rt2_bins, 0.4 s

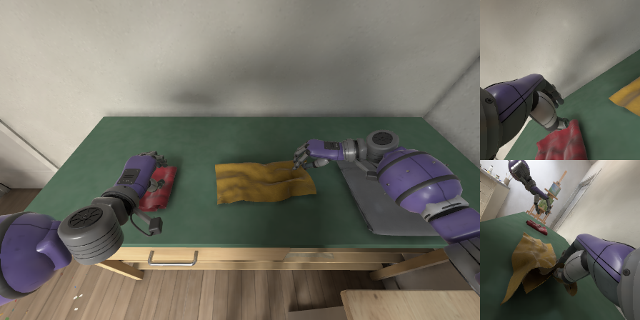R 516 -189 195, 12 47 -88, 22 85 48, 0, tips 17 42 123, 22 53 126, 3 46 124, -13 47 122. L 439 215 259, 56 0 -83, -83 0 -56, 31, tips 15 -23 125, 21 -70 125, 4 -70 125, -12 -71 121. Base. Head 0 49. Camera 144 0 651, 66 0 -75, 0 -100 0

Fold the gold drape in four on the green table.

0 127 139 141 115 131 130 255 128 128 128 128 128 128 128 128 128 128 128 128 128 128 128 128 128 128 171 128 128 128 128 128 128 128 128 128 128 128 128 128 128 128 128 128
